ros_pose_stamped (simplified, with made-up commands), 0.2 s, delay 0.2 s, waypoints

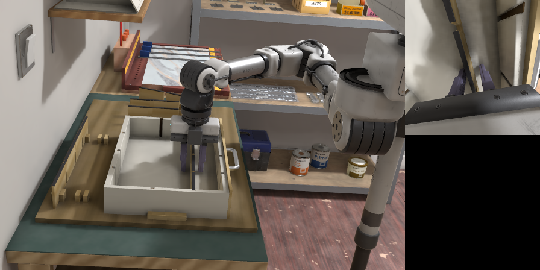R 583 -127 33, 0 0 -100, -100 -6 0, 30. Base. Camera 555 953 602, 1 -91 -41, -100 -4 7
pose: {position: {x: 0.5831, y: -0.1271, z: 0.0330}, orientation: {x: 0.730, y: -0.684, z: 0.000, w: 0.001}}
gripper: {position: 0.0302}
base: {forward: 0.0000, left: 0.0000, turn_left: 0.000}

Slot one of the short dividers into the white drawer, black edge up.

pose: {position: {x: 0.5831, y: -0.1271, z: 0.0530}, orientation: {x: 0.729, y: -0.684, z: 0.000, w: -0.002}}
base: {forward: -0.0002, left: -0.0005, turn_left: 0.000}
